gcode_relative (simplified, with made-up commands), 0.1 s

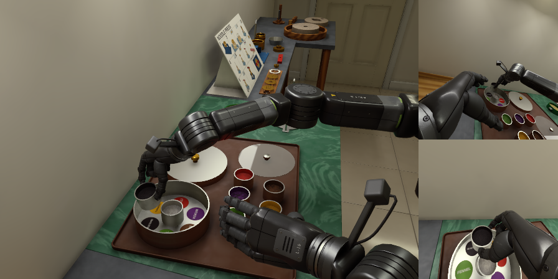R 748 -99 111, 22 22 -95, 71 -70 0, 33, tips 15 15 124, 14 79 126, 6 45 63, -10 43 56, -22 42 51. L 501 122 260, 13 -86 -50, -97 0 -24, 96, tips 15 12 123, 21 -106 124, 4 -106 125, -13 -107 122, -28 -104 102. Camera 565 547 676, 4 -84 -54, -100 -5 -1

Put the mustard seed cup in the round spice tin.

T1 G91 G1 X0.8 Y3.5 Z-1.2 A0.0 B0.0 C0.0 S17.5
